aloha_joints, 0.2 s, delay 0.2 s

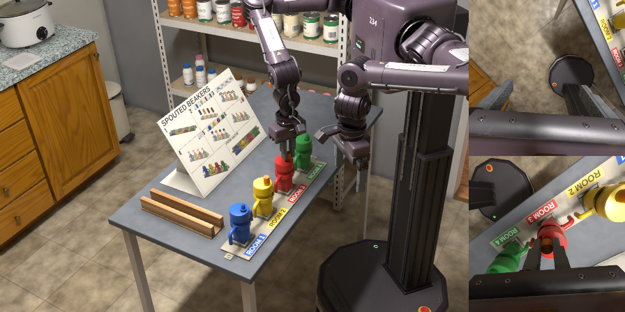R joints 94 14 -116 105 -65 -3 79, 381 -18 157, 0 0 -100, 98 19 0, 18. L joints 144 75 -141 133 -83 10 143, 341 312 298, 0 0 -100, 0 -100 0, 110. Torso joints 892. Base. Camera 898 1327 1183, -20 -79 -58, -95 30 -8
[2.510, 1.313, -2.470, 2.320, -1.445, 0.166, 2.488, 1.00, 1.633, 0.238, -2.016, 1.828, -1.138, -0.049, 1.372, 0.16, 0.892, 0.000, 0.000, 0.000]

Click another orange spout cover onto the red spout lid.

[2.505, 1.304, -2.469, 2.312, -1.439, 0.169, 2.486, 1.00, 1.599, 0.225, -2.037, 1.791, -1.114, -0.070, 1.349, 0.08, 0.891, 0.000, 0.000, 0.000]
